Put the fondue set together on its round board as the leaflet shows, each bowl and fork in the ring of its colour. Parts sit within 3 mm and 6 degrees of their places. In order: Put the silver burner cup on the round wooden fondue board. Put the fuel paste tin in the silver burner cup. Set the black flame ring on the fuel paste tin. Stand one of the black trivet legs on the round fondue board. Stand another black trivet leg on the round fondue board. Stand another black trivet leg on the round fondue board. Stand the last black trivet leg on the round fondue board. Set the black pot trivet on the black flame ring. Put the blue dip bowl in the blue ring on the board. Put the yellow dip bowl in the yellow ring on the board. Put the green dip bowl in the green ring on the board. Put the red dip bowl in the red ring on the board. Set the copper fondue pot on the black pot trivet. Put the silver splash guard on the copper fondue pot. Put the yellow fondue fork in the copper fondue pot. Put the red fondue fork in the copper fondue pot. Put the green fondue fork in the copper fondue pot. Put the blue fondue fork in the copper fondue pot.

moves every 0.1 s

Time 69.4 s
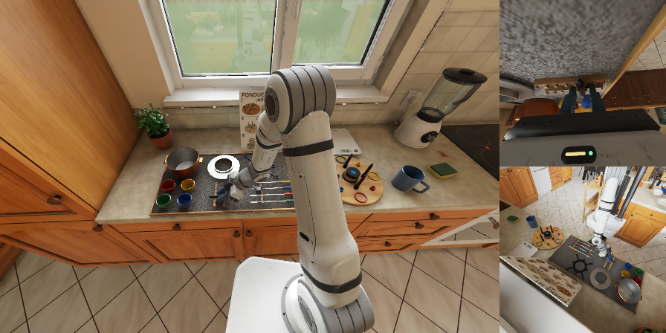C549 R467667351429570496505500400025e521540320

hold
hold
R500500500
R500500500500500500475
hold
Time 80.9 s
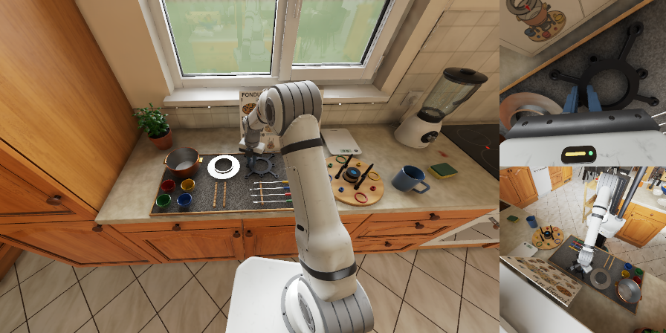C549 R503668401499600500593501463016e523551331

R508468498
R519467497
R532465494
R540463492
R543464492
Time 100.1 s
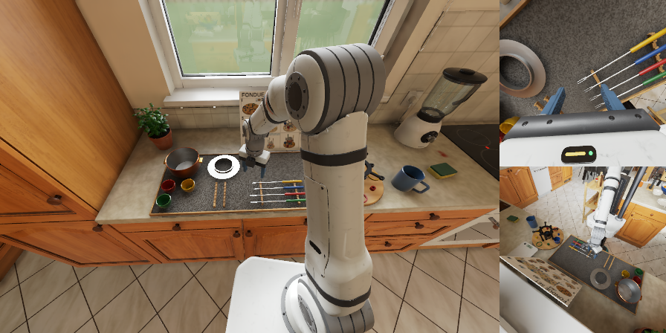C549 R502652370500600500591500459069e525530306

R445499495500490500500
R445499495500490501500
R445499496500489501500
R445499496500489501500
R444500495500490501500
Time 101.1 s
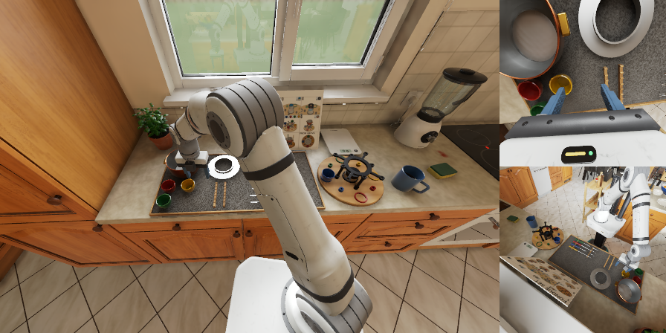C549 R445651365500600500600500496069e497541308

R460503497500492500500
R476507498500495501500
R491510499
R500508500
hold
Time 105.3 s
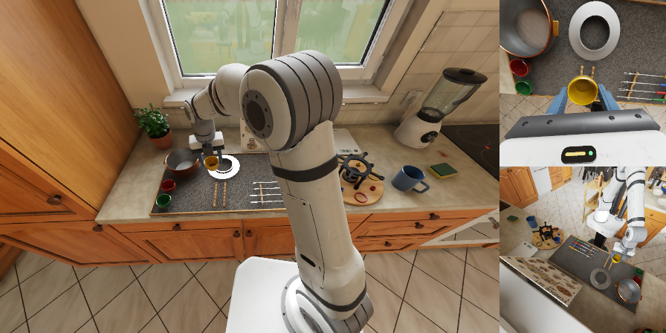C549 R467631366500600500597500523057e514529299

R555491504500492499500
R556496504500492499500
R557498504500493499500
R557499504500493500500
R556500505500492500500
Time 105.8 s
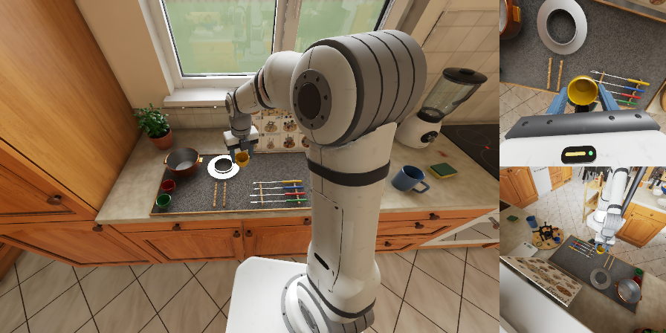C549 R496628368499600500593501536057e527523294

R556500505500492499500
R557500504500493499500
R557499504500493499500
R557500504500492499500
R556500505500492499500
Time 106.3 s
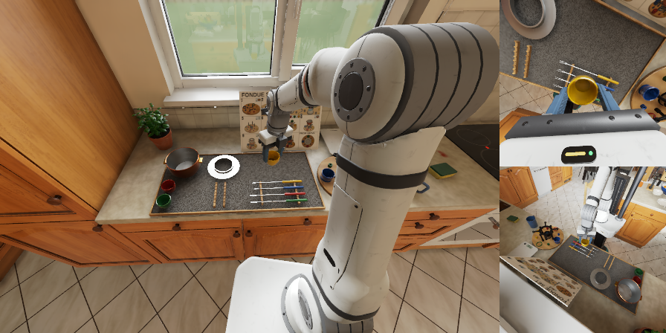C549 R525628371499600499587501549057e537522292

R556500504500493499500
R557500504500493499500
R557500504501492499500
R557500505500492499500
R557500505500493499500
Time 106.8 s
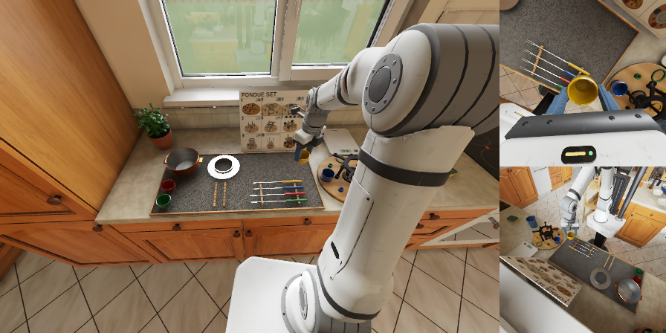C549 R555628373499600500579501561057e546522294

R557500505500493500500
R557500504500492500500
R557500504500492499500
R556500504500493499500
R556500504500493499500
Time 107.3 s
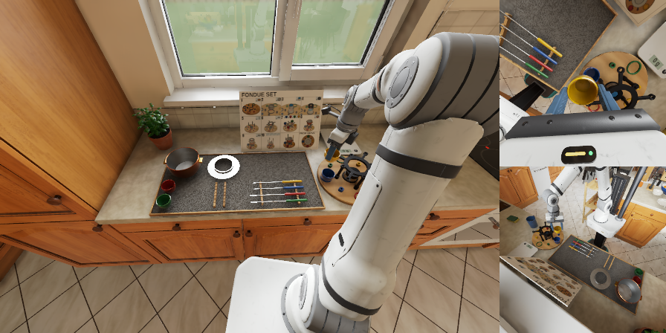C549 R584628375499600500570501571057e557525299

R557499504500492499500
R557500504500492499500
R556500504500493500500
R556500504501493500500
R556500504501493500500
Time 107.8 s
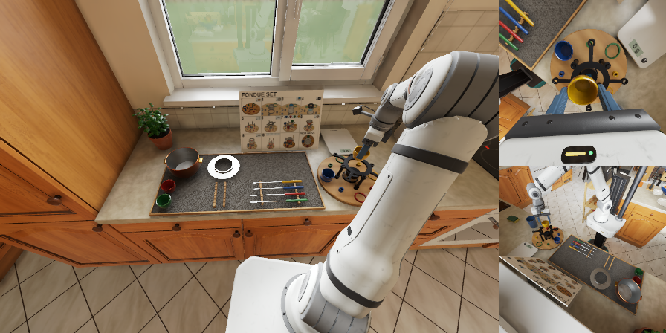C549 R614628377498600500560501580057e571532305

R556500503500492499500
R555501503500492499500
R551508503500493499500
R545516503500494500500
R530525502500496500500
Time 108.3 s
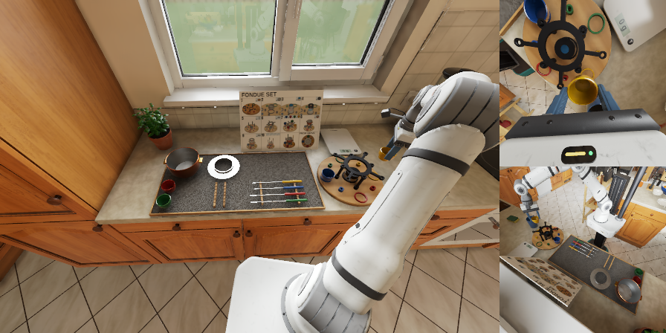C549 R641631379498600500549501587057e586543311

R514531501500498499500
R503533501501499499500
R500533500
R500534500500500500500
R500533500
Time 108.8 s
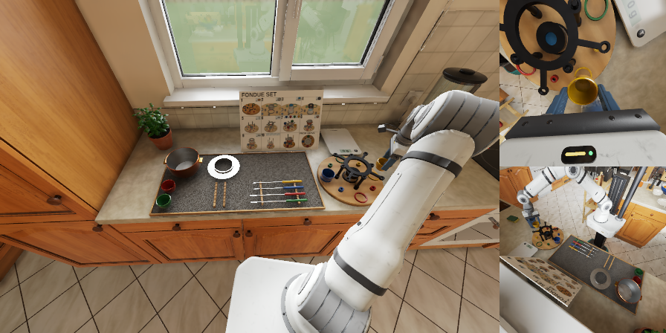C549 R645649379499600500547501588057e592550315

R499526500
R499518499
R500508500
hold
hold
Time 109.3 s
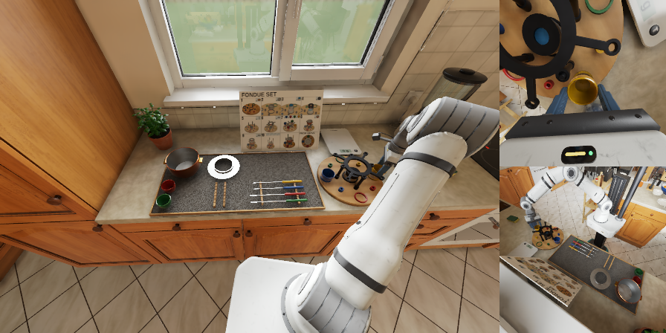C549 R645657379499600500547501588057e593553317

hold
hold
R500505500
R500510501500500499500
R501511501
R500508501
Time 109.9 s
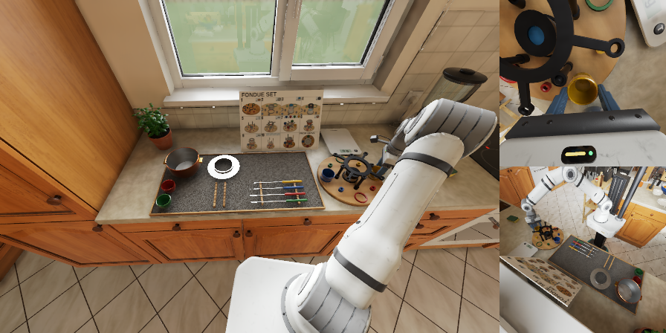C549 R645661380500600500547500588057e594555318

R500506499
R500505499
hold
hold
hold
R500500500500500500512
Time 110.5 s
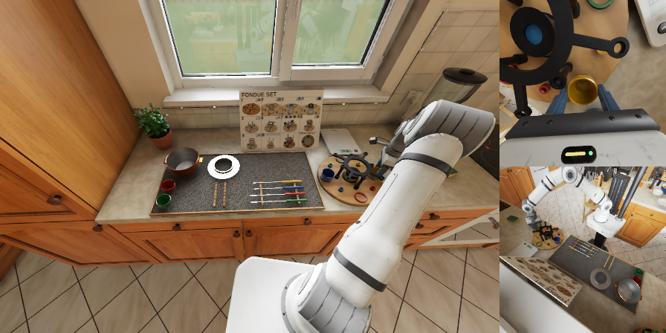C549 R645662380500600500547500588057e594555319

hold
hold
R500500500
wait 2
R500487500
R499473500
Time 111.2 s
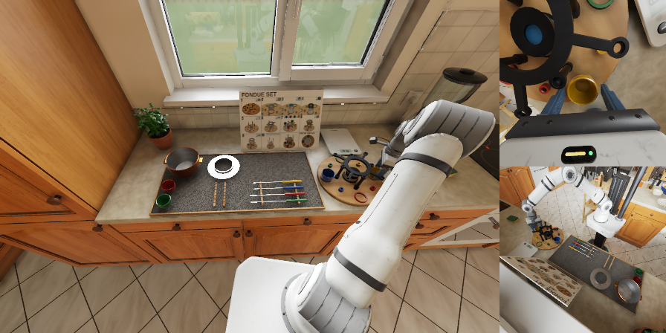C549 R645661380500600500547500588069e594555318

R495459499500502500500
R487454498500504500500
R472461496500506500500
R458475493500507500500
R449488492500507500500
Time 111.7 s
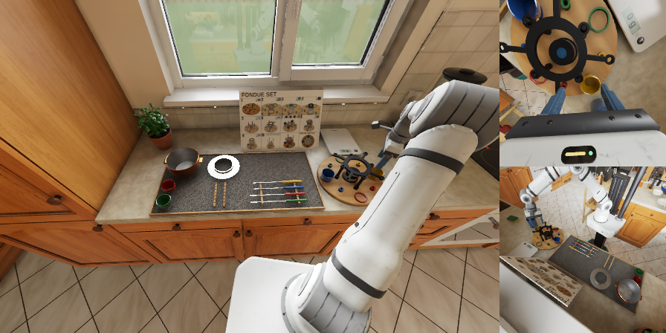C549 R634642378500600500554500584069e584542312

R445496492500507501500
R443499492500507501500
R443500492500507500500
R443499492500507500500
R443500492500507501500
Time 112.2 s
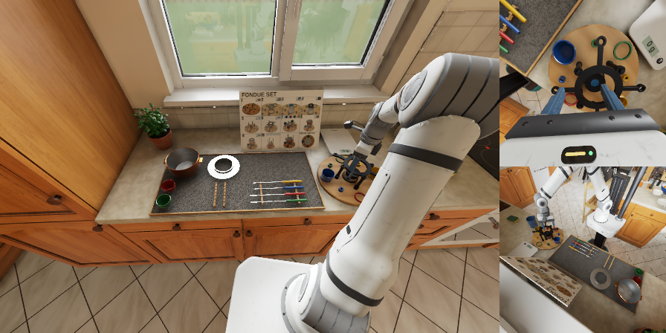C549 R605641374501600500564499577069e568531305

R444500491500506501500
R444500492500506501500
R443499492499507501500
R443499492499507501500
R443500492500507501500
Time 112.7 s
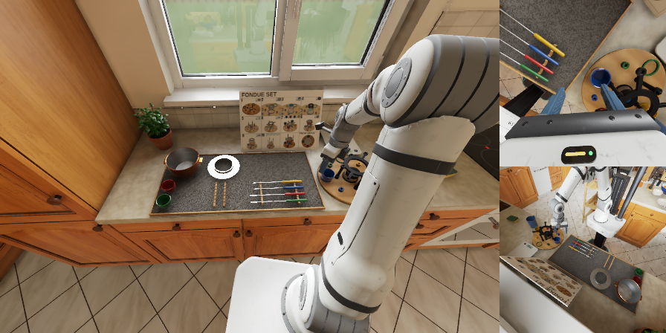C549 R575641369500600500573500568069e555525299

R443500491500507501500
R443499492500507501500
R443499492500507501500
R443500492500507500500
R443500492500507500500
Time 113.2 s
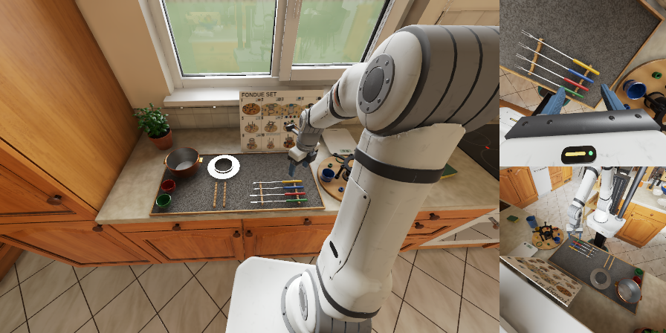C549 R546641365501600500581500558069e543522294

R443500492500506501500
R444500492500506501500
R443500492500507501500
R443500492500507501500
R443500492500507501500
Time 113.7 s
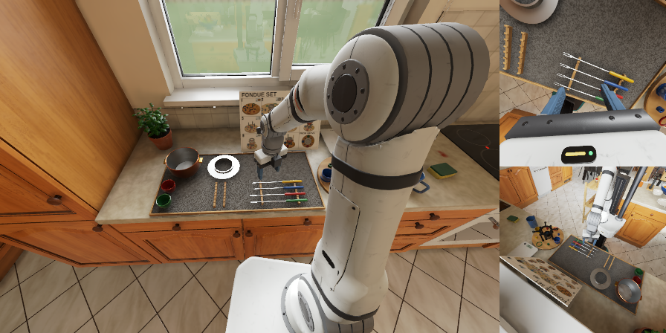C549 R516641360501600500588499548069e534522292

R443500492499507501500
R442500492499507501500
R442500492500507501500
R443500491500507501500
R443500492500506501500
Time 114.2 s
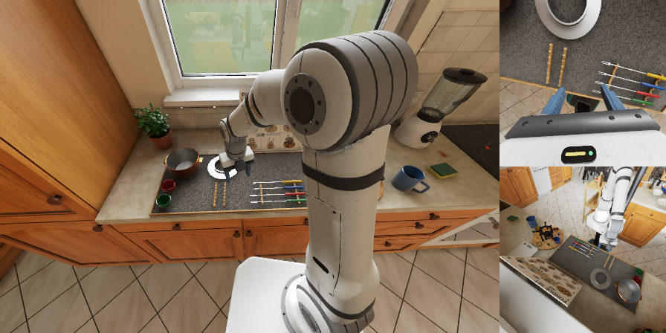C549 R487641355501600500593499536069e522524293

R443499493500506501500
R442500492500507501500
R443500492500507501500
R443500492500507501500
R443500492499507501500
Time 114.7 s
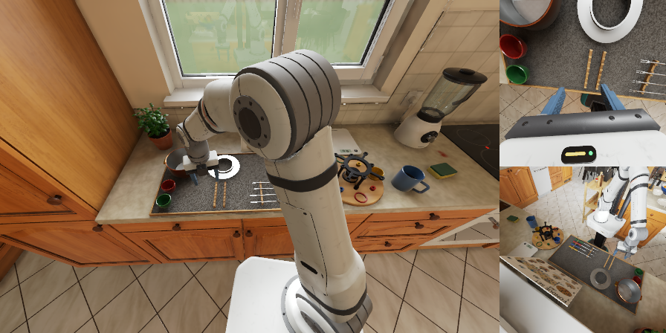C549 R457641351501600500597499524069e508529295

R443500491499507501500
R443500491500507501500
R444502492500507500500
R445509492500507500500
R448517492500507501500
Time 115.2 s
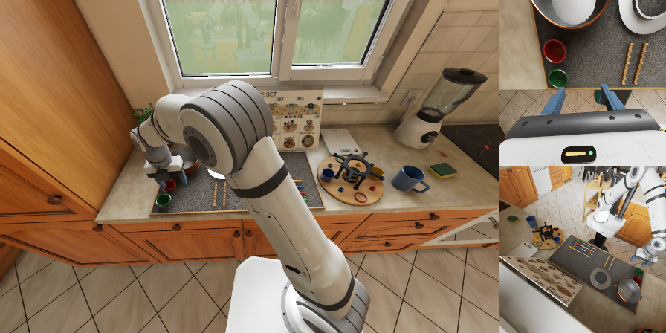C549 R428642347501600500599499511069e491539298

R456523493500506501500
R467526495500505501500
R481524498
R493518499
R500509500
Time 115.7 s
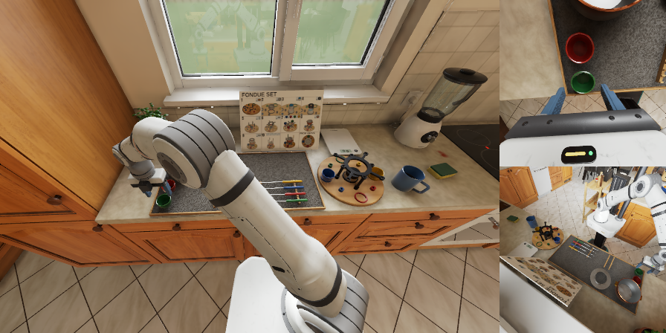C549 R413654345501600500600499504069e480549300

hold
hold
hold
hold
R500508500
R500516499
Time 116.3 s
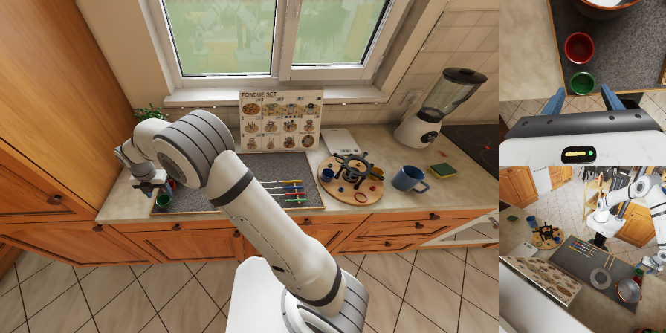C549 R413656345500600500600500504069e479550301

R500520499
R500517499
R501515500
R500512500
R500508500
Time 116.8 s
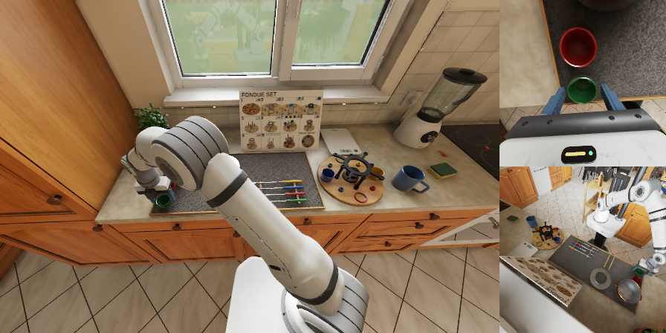C549 R413665345500600500600500504069e477554302

hold
hold
hold
R500500500500501500460
R500500500500501500460
R500499500500500500460
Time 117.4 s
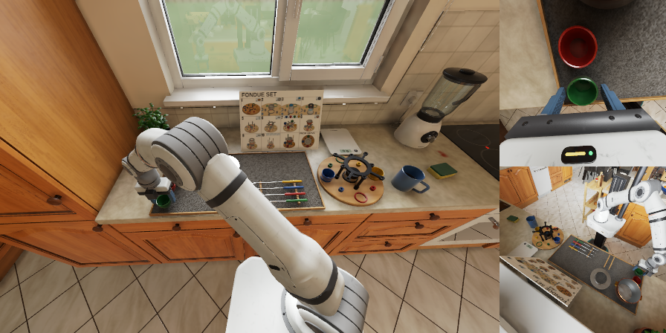C549 R413665344500600500600500503064e477554302

R500499500500500500460
R500500500500500500460
R500500500500500500490
R500500500500500500490
R500500500500500500490
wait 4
R500490500
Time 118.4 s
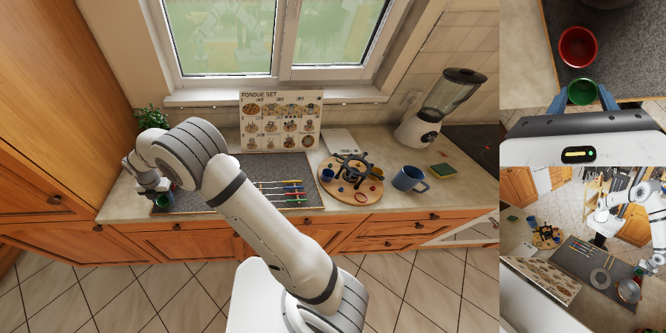C549 R413665345500600500600500504057e477554302

R501479500
R502472500
R504472501
R511471504
R521469507
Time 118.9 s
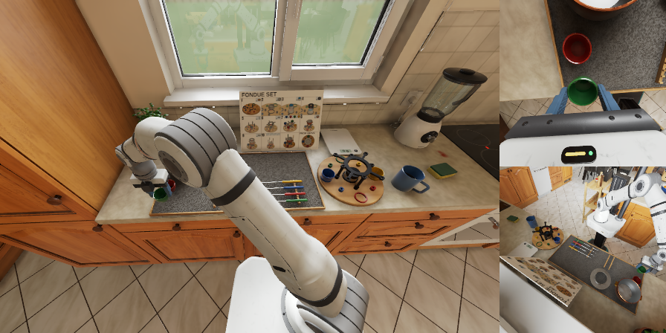C549 R415653345500600500600500503057e482548300

R532466509
R539465512
R544468514
R548473515
R550480515
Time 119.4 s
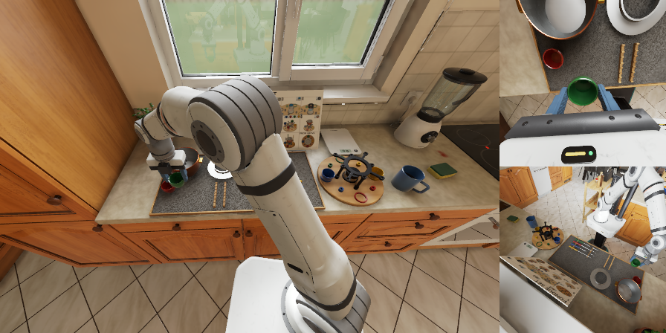C549 R436636351500600500600501504057e498535297

R552486516
R553492516
R554497517
R554500517
R554500517
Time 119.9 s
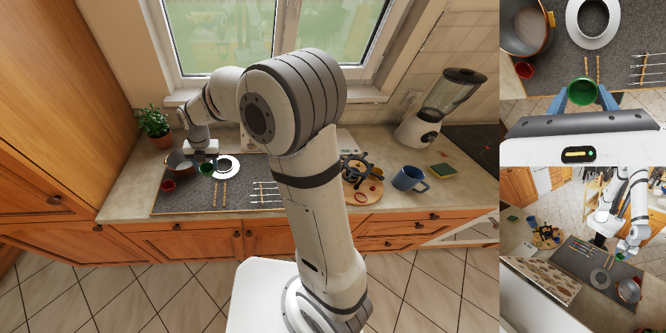C549 R463632360499600499600501504057e513528297

R555500516
R555499516
R554499516
R554499517
R554500517
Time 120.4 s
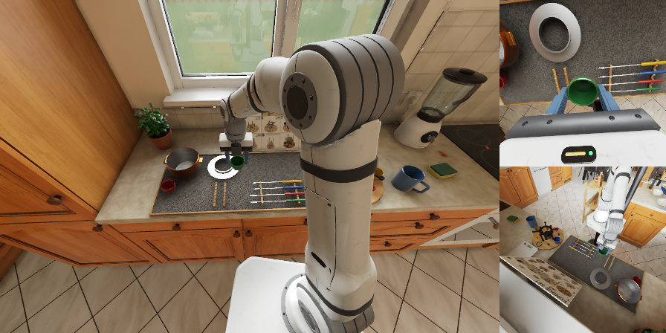C549 R492632368499600499600501504057e525525297

R554500517
R554500517
R554500516
R555499516
R555499516
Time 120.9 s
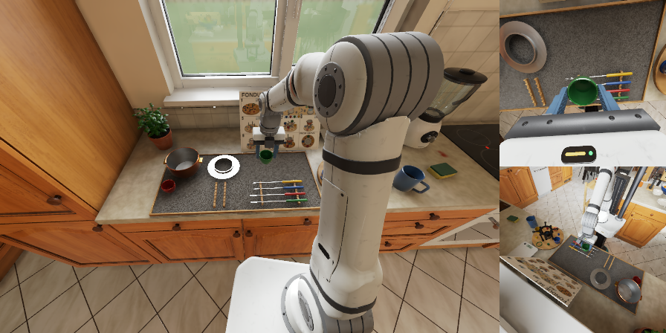C549 R520632377499600499600501504057e535525300

R554500517
R554500517
R554500517
R554500516
R554500516
